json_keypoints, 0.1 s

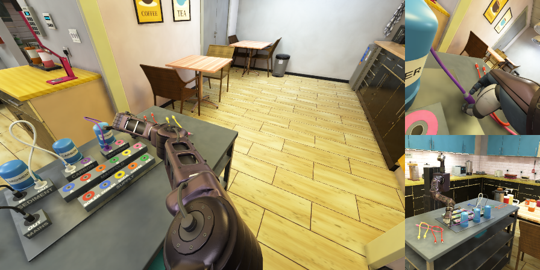R 524 -647 25, 15 -16 -98, 20 -96 19, 13, tips 13 22 105, 13 57 105, 5 37 63, -8 34 56, -18 33 50. Base. Head -78 37. Camera 68 -88 506, 16 -78 -60, -98 -20 0
{"arm": {"points": [505.6, -628.2, 142.2, 520.4, -631.6, 22.1, 527.1, -663.1, 28.3], "thumb": [13.3, 21.6, 104.5], "index": [12.8, 57.4, 105.2], "middle": [5.3, 36.6, 62.7], "ring": [-8.4, 33.8, 55.7], "little": [-18.2, 32.6, 50.3]}, "base": [0.0, 0.0, 0.000], "head": [-1.365, 0.647]}

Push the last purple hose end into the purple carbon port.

{"arm": {"points": [505.6, -628.5, 141.7, 521.2, -635.4, 22.2, 526.4, -660.1, 27.1], "thumb": [12.3, 27.6, 104.5], "index": [12.8, 53.4, 105.2], "middle": [5.3, 36.5, 62.7], "ring": [-8.5, 33.8, 55.8], "little": [-18.0, 32.6, 50.4]}}
